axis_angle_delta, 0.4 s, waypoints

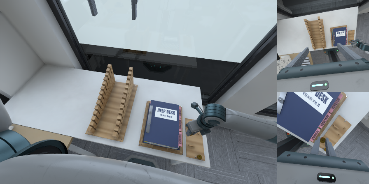R 378 -243 129, 0 0 -100, 44 -90 0, 22. L 539 181 656, 0 0 -100, 0 -100 0, 128. Base. Head 12 54. Camera 127 14 817, 57 12 -82, 20 -98 0

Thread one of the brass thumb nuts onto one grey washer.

right position: 1.5 11.0 0.7; rotation: 0.00 0.01 1.00 17.6; gripper: 0.0
left position: -0.1 0.1 0.0; rotation: -0.41 -0.91 -0.08 0.1
base: 0.0 0.0 0.0
